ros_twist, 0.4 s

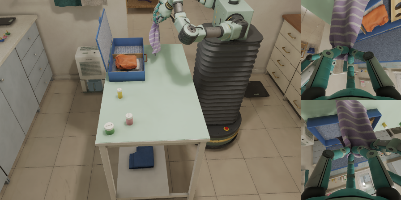R 525 -59 1174, 56 23 -80, 39 77 50, 5, tips 0 -11 146, 10 5 146, -8 4 147. L 536 18 1175, 48 -37 -80, 22 93 -31, 5, tips 0 2 146, 12 -8 146, -13 -8 145. Base. Camera 650 1597 1855, -3 -75 -66, -100 5 -1

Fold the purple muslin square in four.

right_twist: {linear: {x: 0.014, y: -0.016, z: 0.013}, angular: {x: -0.02, y: -0.03, z: 0.16}}
right_gripper: {position: 0.000}
right_thumb: {thumb_x: 0.000, thumb_y: 0.000, thumb_z: 0.000}
right_index: {index_x: 0.000, index_y: 0.000, index_z: 0.000}
right_middle: {middle_x: 0.000, middle_y: 0.000, middle_z: 0.000}
left_twist: {linear: {x: -0.002, y: -0.010, z: 0.013}, angular: {x: -0.01, y: -0.04, z: 0.18}}
left_gripper: {position: 0.000}
left_thumb: {thumb_x: 0.000, thumb_y: 0.000, thumb_z: 0.000}
left_index: {index_x: 0.000, index_y: 0.000, index_z: 0.000}
left_middle: {middle_x: 0.000, middle_y: 0.000, middle_z: 0.000}
cmd_vel: {linear: {x: 0.000, y: 0.000}, angular: {z: 0.000}}
